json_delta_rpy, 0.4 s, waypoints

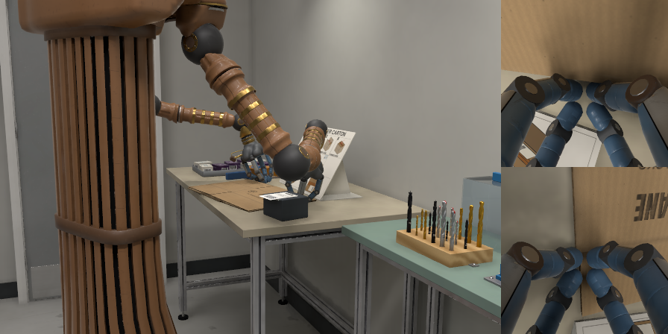R 569 -265 23, 9 31 -95, 87 44 23, 13, tips 0 -16 179, 17 0 179, 0 16 179, -17 0 179. L 777 76 25, 16 -37 -92, -40 82 -40, 14, tips 0 16 179, 17 0 179, 0 -17 179, -17 0 179. Base. Camera -1072 -1420 467, 75 64 -16, 65 -76 0

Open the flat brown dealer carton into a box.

{"right": {"position": {"x": 12.2, "y": 15.7, "z": -0.8}, "rotation": {"roll": 0.0, "pitch": 0.2, "yaw": 7.0}, "thumb": {"thumb_x": 0.0, "thumb_y": -0.1, "thumb_z": 0.1}, "index": {"index_x": 0.8, "index_y": -0.2, "index_z": 0.0}, "middle": {"middle_x": -0.5, "middle_y": 1.1, "middle_z": 0.2}, "ring": {"ring_x": -0.6, "ring_y": 0.3, "ring_z": 0.2}}, "left": {"position": {"x": -31.7, "y": 37.4, "z": -0.3}, "rotation": {"roll": 0.1, "pitch": -0.2, "yaw": 7.2}, "thumb": {"thumb_x": 0.0, "thumb_y": 0.4, "thumb_z": -0.2}, "index": {"index_x": -0.3, "index_y": -0.5, "index_z": -0.5}, "middle": {"middle_x": 0.0, "middle_y": 0.0, "middle_z": -0.4}, "ring": {"ring_x": 0.3, "ring_y": -0.5, "ring_z": -0.5}}, "base": {"forward": 0.4, "left": 0.3, "turn_left": 0.0}}
